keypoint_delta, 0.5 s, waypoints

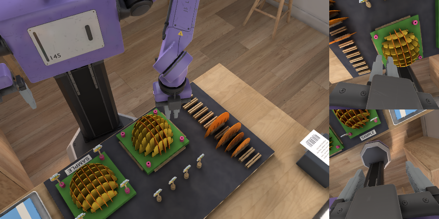R -383 545 377, 0 100 0, -90 0 -44, 94. L 13 665 446, 0 100 0, -99 -1 -16, 12. Base. Camera 847, -1 82 57, 100 1 0

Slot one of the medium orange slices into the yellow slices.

R500500500 L624501550505501519500501482 B500500500
